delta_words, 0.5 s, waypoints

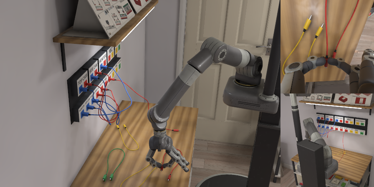R 117 1019 1330, 10 99 -11, 98 -12 -16, 4, tips 0 -17 158, 30 116 165, 0 11 160, -30 117 163. Base. Camera 1852, 0 42 91, 100 -1 0

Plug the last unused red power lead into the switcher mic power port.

R up 1 tipaway 0 close 4t500507497i500502498m500489494r500496503 B500500500
